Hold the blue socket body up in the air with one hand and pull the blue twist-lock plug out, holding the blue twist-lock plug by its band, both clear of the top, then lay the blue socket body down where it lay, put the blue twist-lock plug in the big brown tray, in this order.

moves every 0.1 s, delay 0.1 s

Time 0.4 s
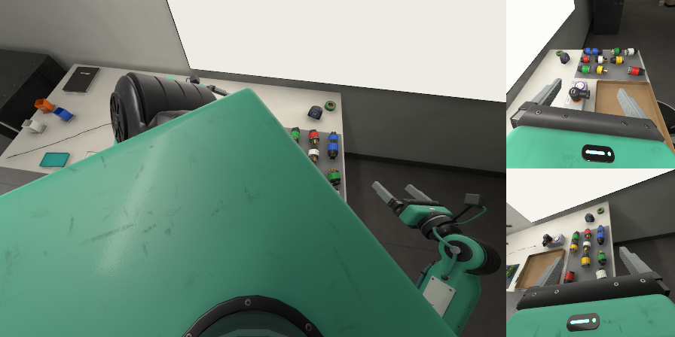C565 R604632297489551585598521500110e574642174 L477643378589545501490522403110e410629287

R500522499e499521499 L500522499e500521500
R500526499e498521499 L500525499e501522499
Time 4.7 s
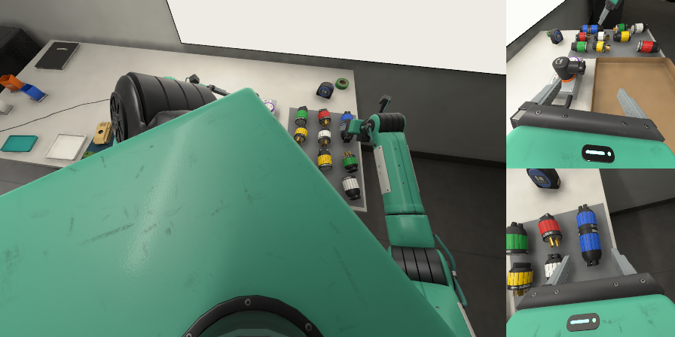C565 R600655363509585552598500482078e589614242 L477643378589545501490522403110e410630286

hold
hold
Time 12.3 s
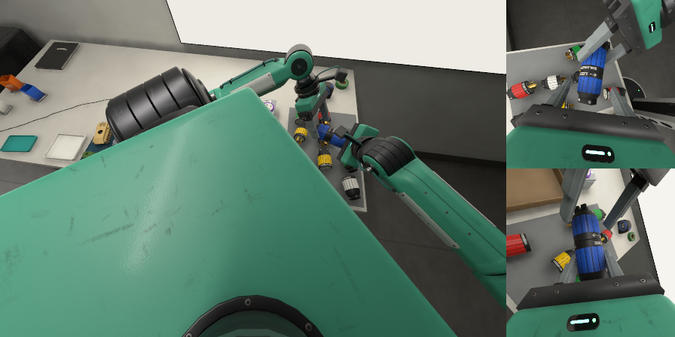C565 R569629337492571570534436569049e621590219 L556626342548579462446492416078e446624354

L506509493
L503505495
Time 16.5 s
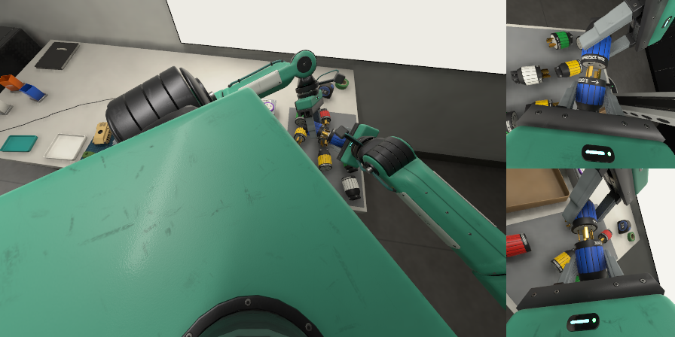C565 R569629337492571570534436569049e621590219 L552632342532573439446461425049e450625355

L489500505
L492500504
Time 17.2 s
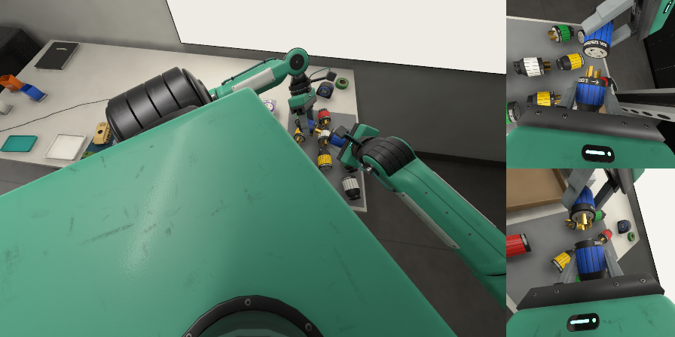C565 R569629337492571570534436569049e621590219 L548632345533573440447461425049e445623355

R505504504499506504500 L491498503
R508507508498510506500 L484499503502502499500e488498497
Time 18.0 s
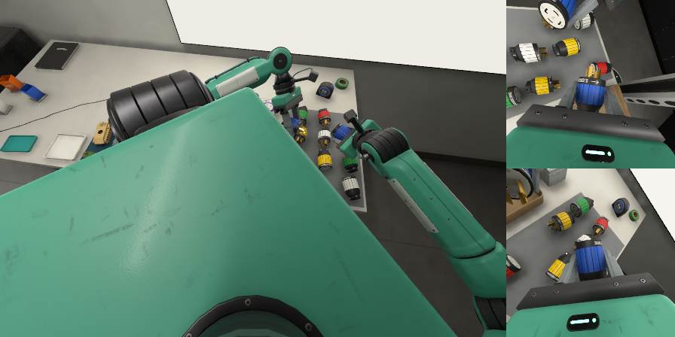C565 R577635346499574568565449556049e615598224 L534634347531576443440469426049e431619352

R515504516498515509500 L476503497504504499500
R515504516498515509500 L476504497504504499500
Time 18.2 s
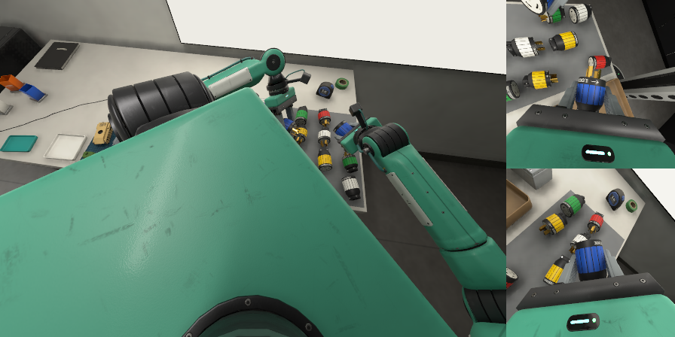C565 R580636350501575566574455549049e613600226 L529635347531577444437472427049e426617350

R514504515498515509500 L475504497504503498500
R514505514498515509500 L475504497504503498500
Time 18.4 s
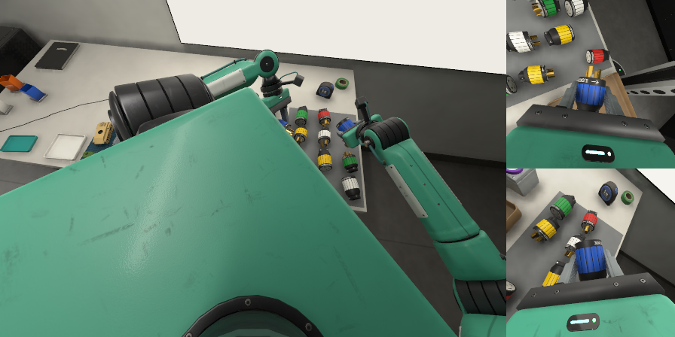C565 R584638353503576564583462541049e610601229 L524636346530578445435475428049e421616348

R514505514498515509500 L475504496503504499500
R514506514498515509500 L476504496503504499500
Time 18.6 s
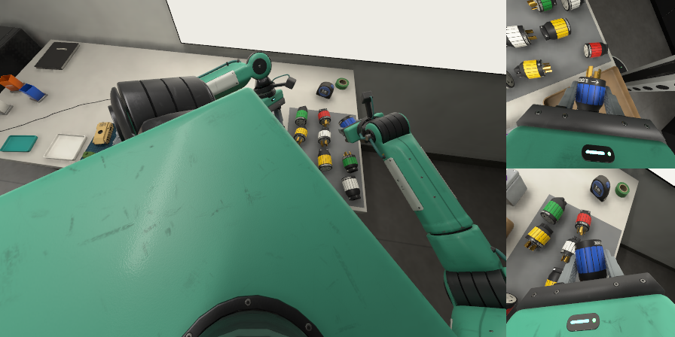C566 R587639357505578563589468532049e607601233 L518637346530579447433478429049e416615345

R514507514498516509500 L476504496503504499500
R513508513498516509500 L476505496504503499500
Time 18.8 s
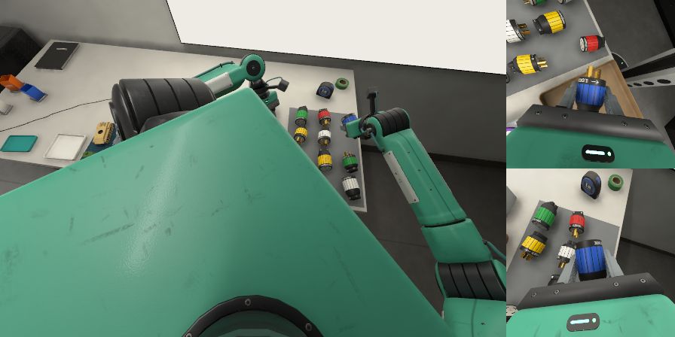C565 R590641360506579561594475522049e605602236 L513638345530580448431480431049e412613342

R512509512498515509500 L476505496504503498500
R511511511498515509500 L476505496504504498500
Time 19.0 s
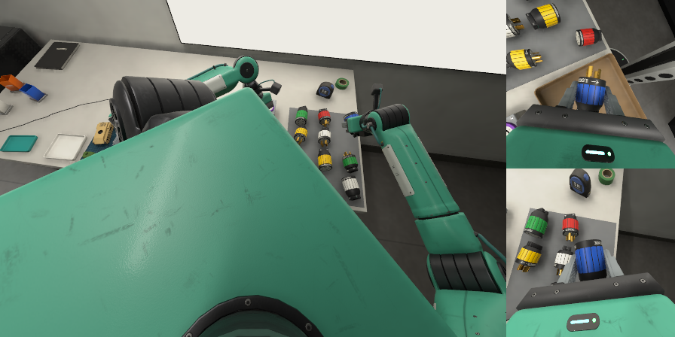C566 R593643364508581558598483511049e602602239 L508639345529581449429483432049e407612337

R510514510498515509500 L476506495504504498500
R510517509498515508500 L477506495504504498500
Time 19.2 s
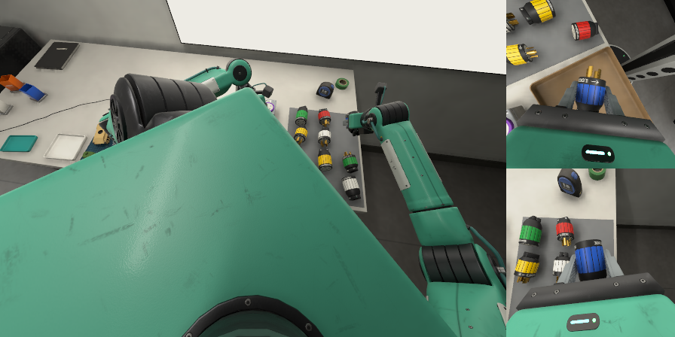C565 R596646367508583556599490500049e599602243 L503641344529582451427486433049e403611333

R509520508499513507500 L477507496504505498500
R507527507500508505500 L478507496505506498500
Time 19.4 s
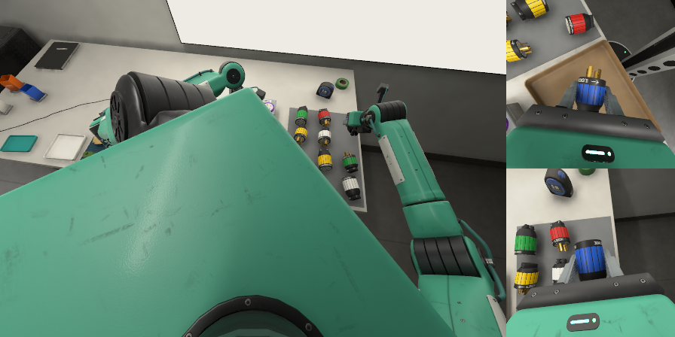C566 R598650369509584553599496489049e595602246 L498642343529583453425490435049e399610328

R506533506 L480508496506505498500
R505531503 L484507497506505498500
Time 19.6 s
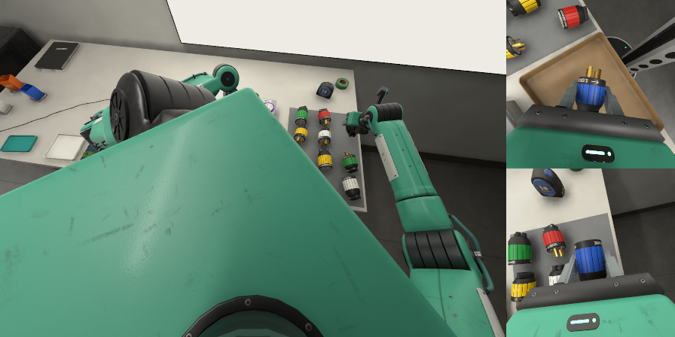C566 R600656371509585552598501482049e592603249 L493644343529584454422493438049e396609323

R502525501 L489506497504505498500
R501517500 L495504498503503499500
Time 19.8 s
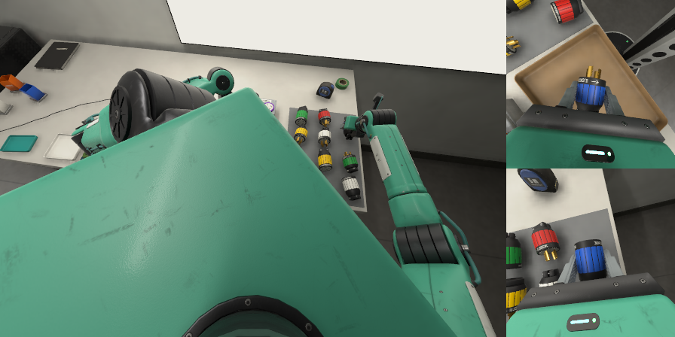C566 R601663372509585552598501482049e588604251 L490646342529586457420497441049e394608319

R500511499500500499500 L498502499502502499500
hold
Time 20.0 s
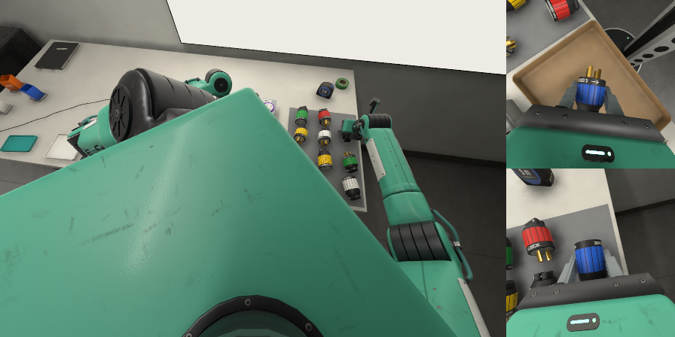C565 R601668373509585552598501482049e586604253 L489647342528586458418499443049e393607318

R499500498
hold
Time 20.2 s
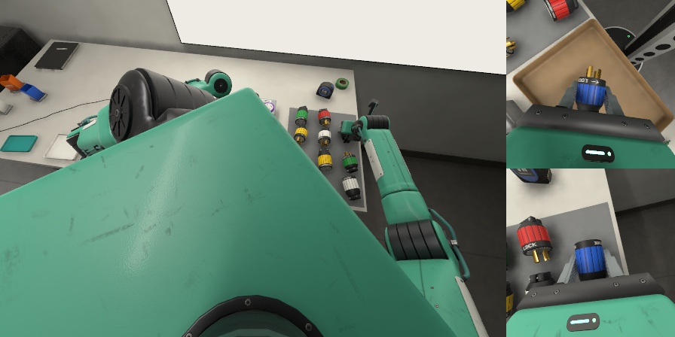C565 R601669373510585552598500482049e586604253 L488648342529586458417500444049e393607318

hold
R500498498
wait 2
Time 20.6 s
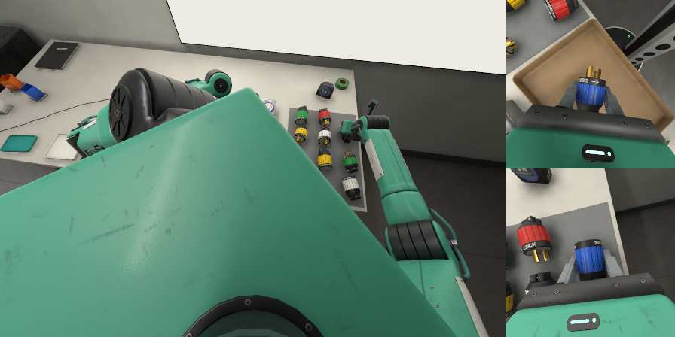C565 R601669373509585552598500482049e586604253 L489648342529586458417500444049e393607318

hold
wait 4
R499498498500500500529
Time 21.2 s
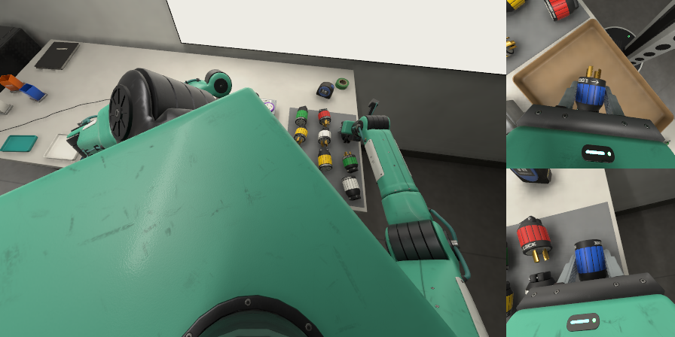C565 R601669372509585552598500482049e586604253 L489648342529586458417500444049e393607318

hold
hold
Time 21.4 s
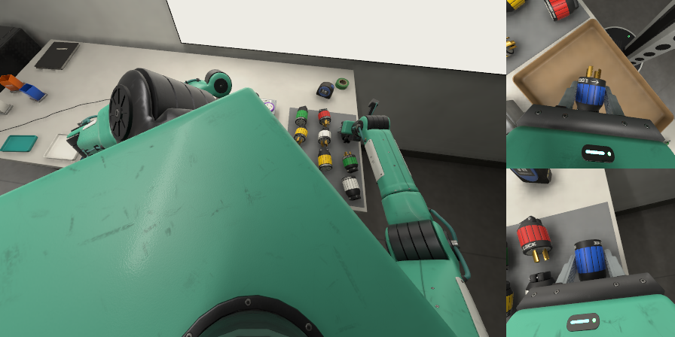C565 R601669372509585552598500482063e586604253 L489648342529586458417500444049e393607318

R500499499
R500498498
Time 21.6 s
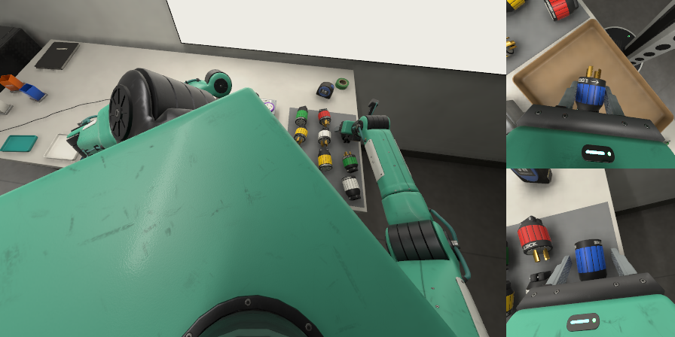C565 R601669372509585552598500482078e586604253 L489648342529586458417500444049e393607318

R499493495
R498487492 L500500499
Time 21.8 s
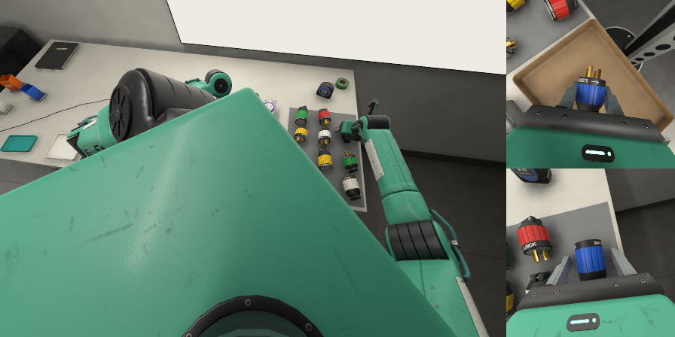C565 R601669372509585552598500482078e586604253 L489648342529586458417500444049e393607318

R498478489 L500506498
R497470488 L499513498501500500500
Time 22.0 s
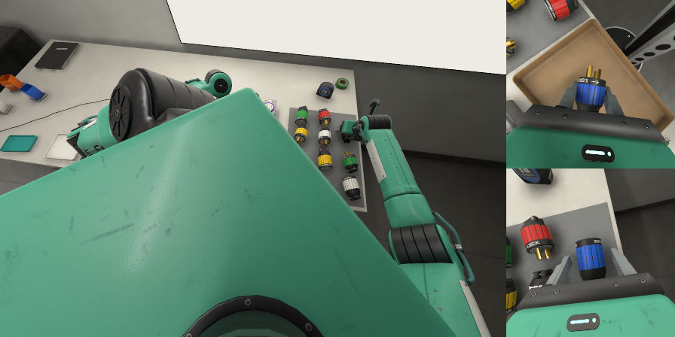C566 R601666371509585552598500482078e588605250 L489648342529586458417500444049e393607318

R498465489 L499521499
R498464490 L499527499
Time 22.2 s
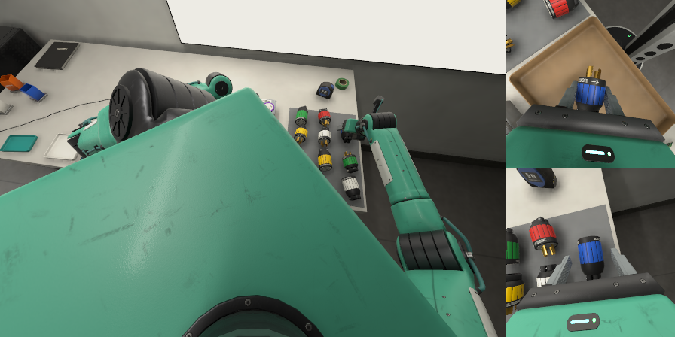C565 R600660369510585552598500482078e592605247 L488651342528586459417500444049e393608317

R498467492 L499528499
R498472493 L499525499
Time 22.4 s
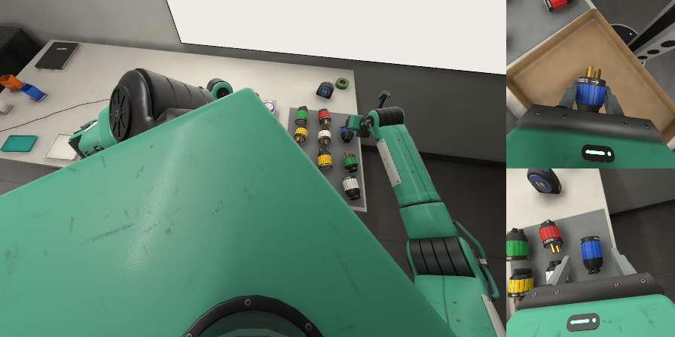C565 R600652367510585552598500482078e596604245 L488657342529586459417500444049e393609316

R499478494 L499518499
R500485496 L499511499500500501500
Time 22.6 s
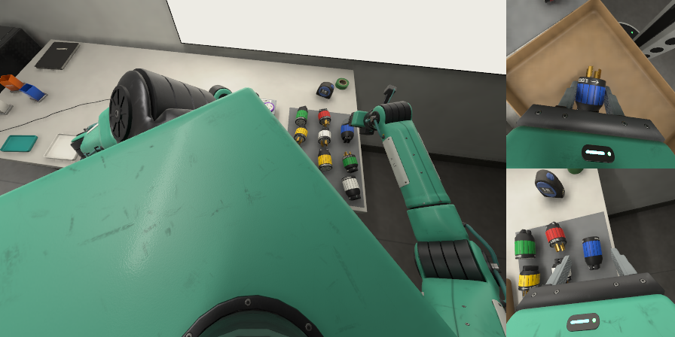C565 R600646365510585552598500482078e598602244 L488663342529587459417501444049e394610315

R499493497 L500504499
hold
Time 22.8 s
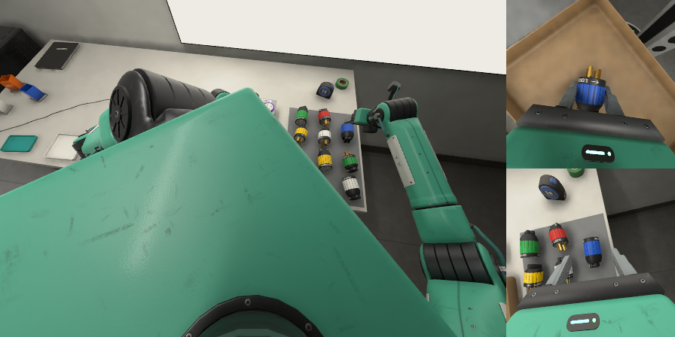C565 R600643365510585552598500482078e600601243 L488666342528587459417500444049e394611314

hold
hold
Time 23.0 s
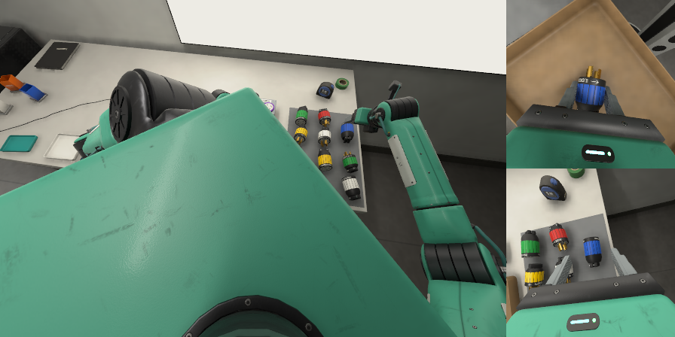C565 R600643364510585552598500482078e600601243 L488666342528587459417500444049e395611315

L499499499
L499501499
L500503499
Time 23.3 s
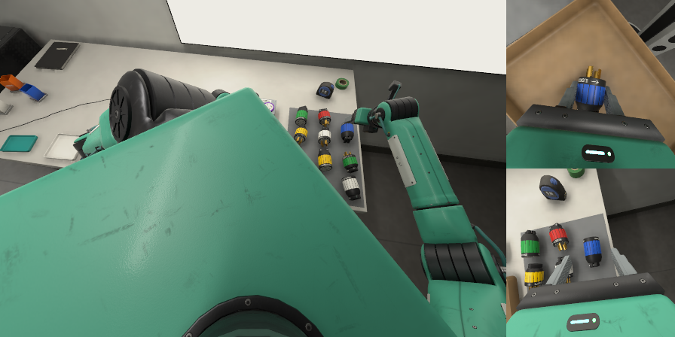C565 R600643364509585552598500482078e600601243 L488666342528587459417500444049e395611315

L500504499
L500504499
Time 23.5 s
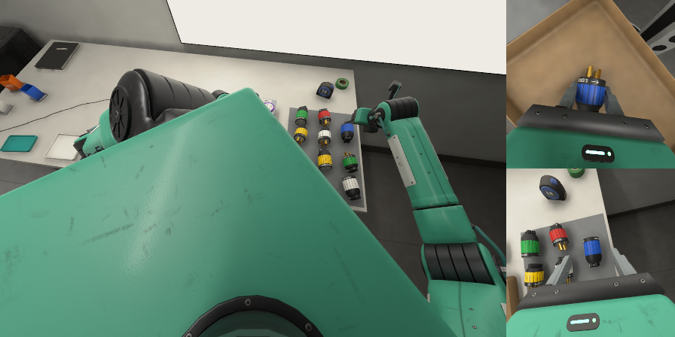C565 R600643364509585552598500482078e600601243 L488667342528587459417500444049e395611314

L500504499
L500504499
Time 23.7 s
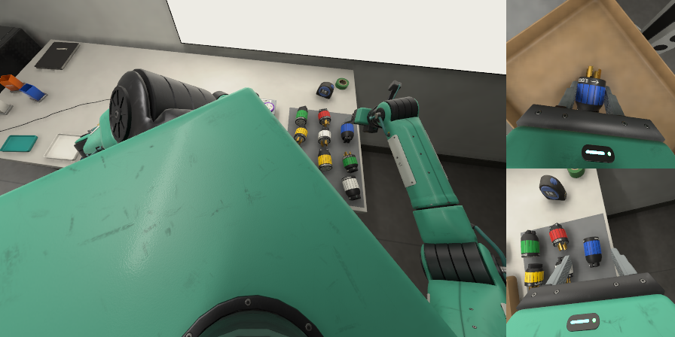C565 R600643364509585552598500482078e600601243 L488668342528587459417500444049e395612314

L500499499
L499499499
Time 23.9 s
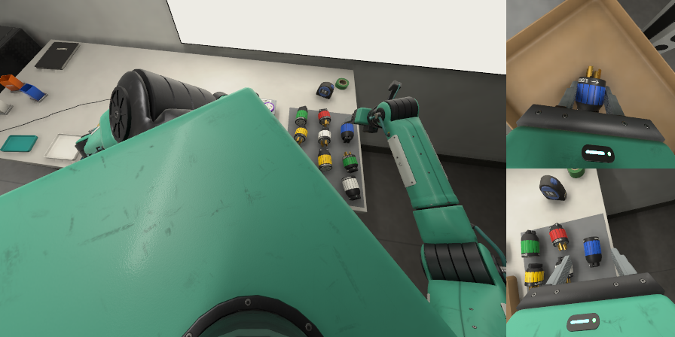C565 R600643365510585552598500482078e600601243 L489669342528586458417500444049e395612314

hold
hold
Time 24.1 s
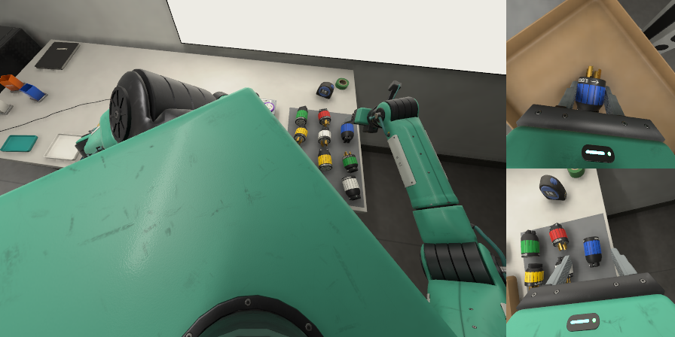C565 R600643365509585552598500482078e600601243 L488669342528587459417500444049e395612314

hold
hold
L500499499500500500529
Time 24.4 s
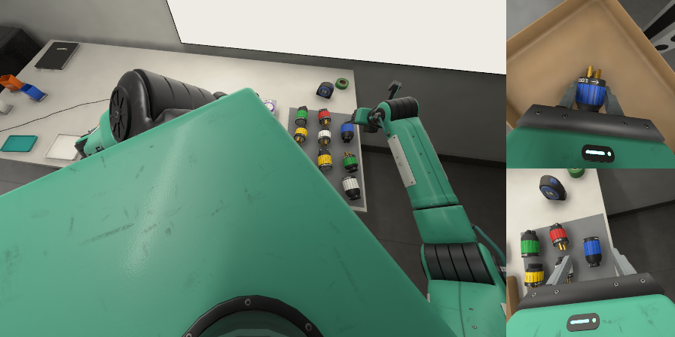C565 R599643365509585552598500482078e600601243 L488669342528587459417500444049e395612314

hold
hold
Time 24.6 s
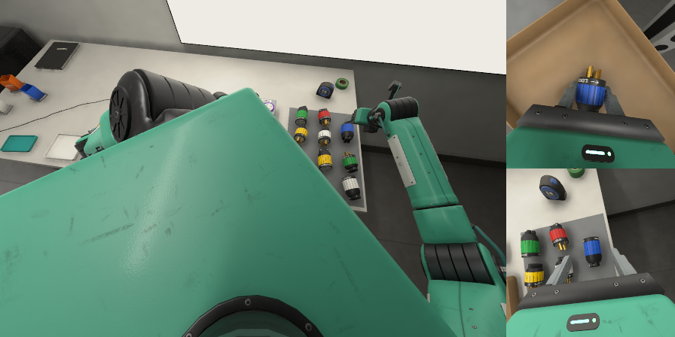C565 R600643364509585552598500482078e600601243 L488669342528587459417500444061e395612314

hold
hold
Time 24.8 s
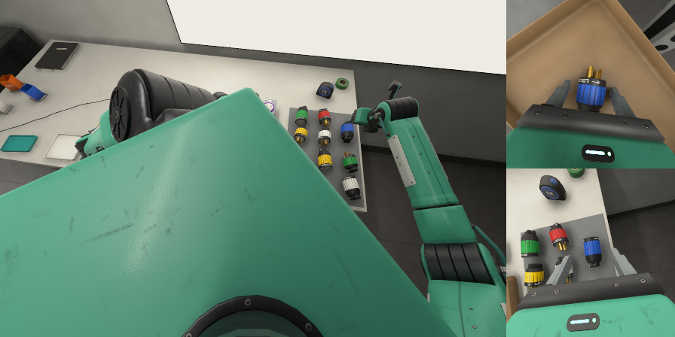C565 R600643364509585552598500482078e600601243 L488669342528587459417500444078e395612314

L498494501
L496487503
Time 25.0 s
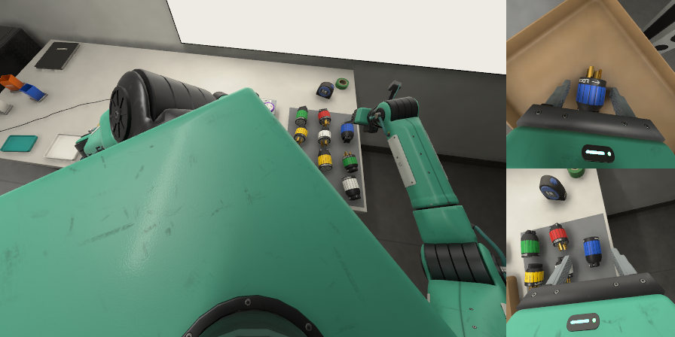C565 R600643365509585552598500482078e600601243 L488669342528587459417500444078e395612314

L495478506
L494471507
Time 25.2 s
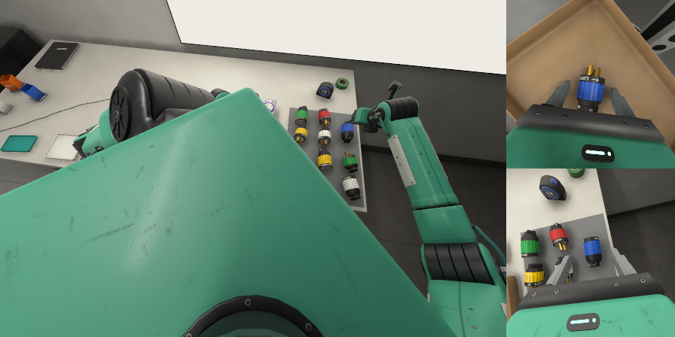C565 R599643365509585552598500482078e600601243 L487665344528587459417500444078e394611315

L494466507
L495464506
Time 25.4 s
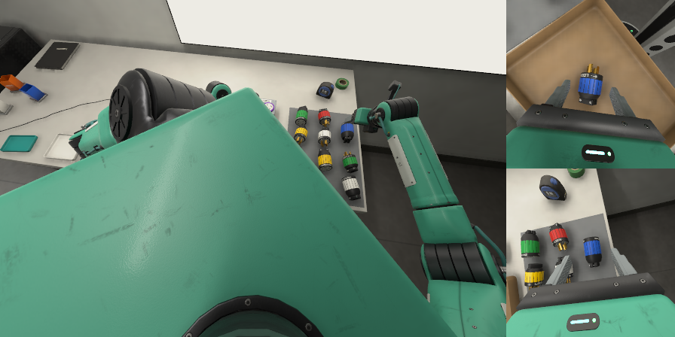C565 R599643364509585552598500482078e600601243 L486659346528587459417500444078e393609316

L496466505
L496469503
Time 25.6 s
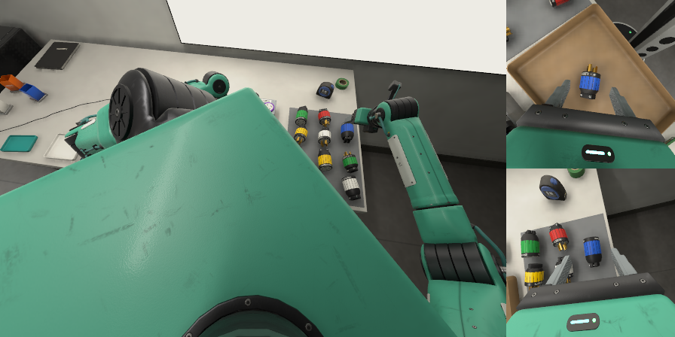C565 R600643364509585552598500482078e600601243 L485651347528587459417500444078e392607318

L497476502
L498484501
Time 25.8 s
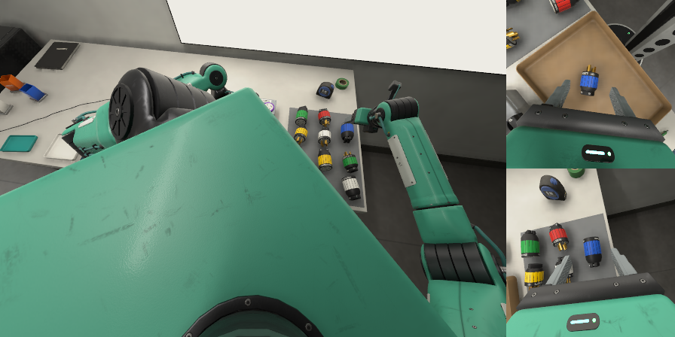C565 R600643364509585552598500482078e600601243 L484645348528587459417500444078e391605319

L499492500
hold
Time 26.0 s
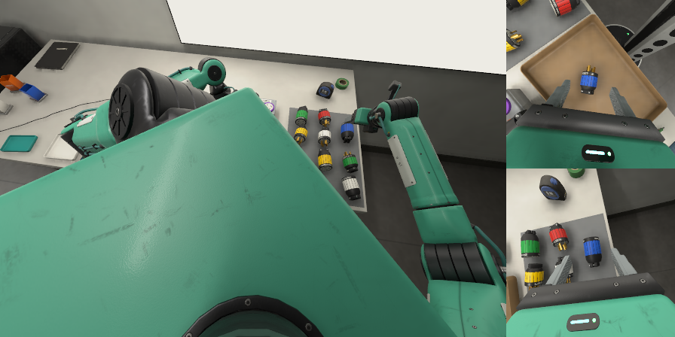C565 R600643364509585552598500482078e600601243 L484642349528587459417500444078e391604320

hold
L500499499
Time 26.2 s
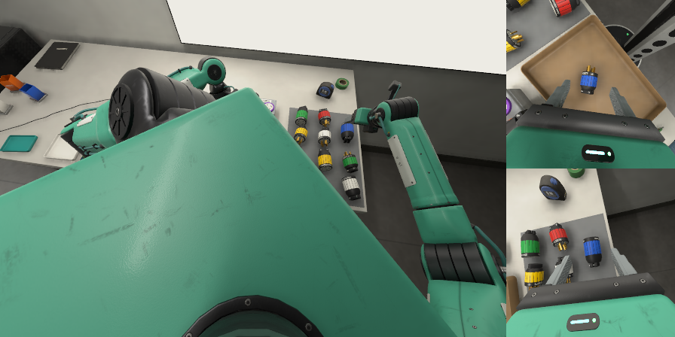C565 R600643364509585552598500482078e600601243 L484642349528587459417500444078e391604320

hold
hold
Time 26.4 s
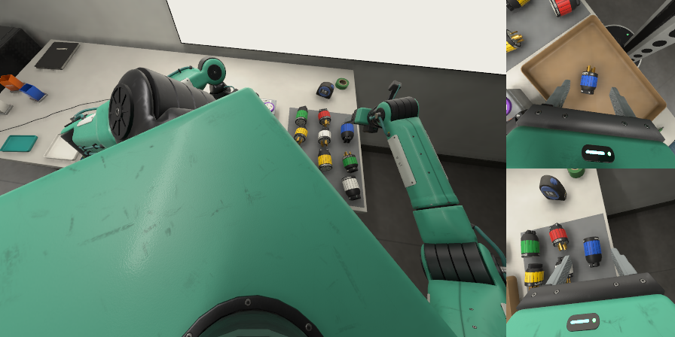C565 R600643364509585552598500482078e600601243 L484642349528587459417500444078e391604320

hold
hold
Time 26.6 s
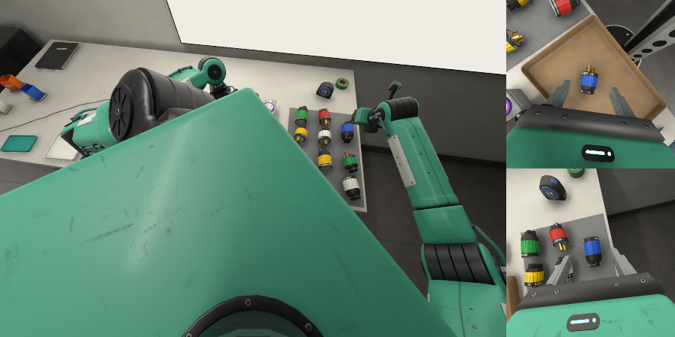C565 R600643364509585552598500482078e600601243 L484642349528587459417500444078e391604320

hold
hold
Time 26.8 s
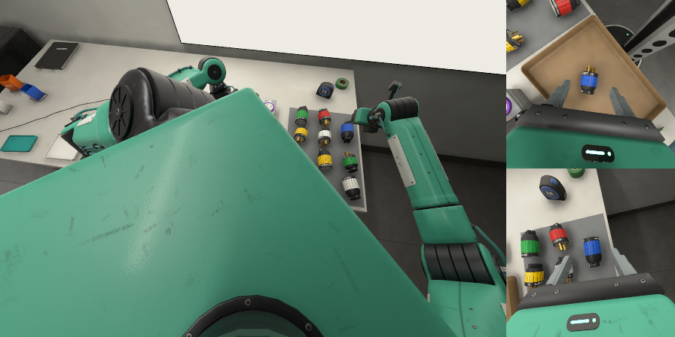C565 R600643364509585552598500482078e600601243 L484642349528587459417500444078e391604320

done
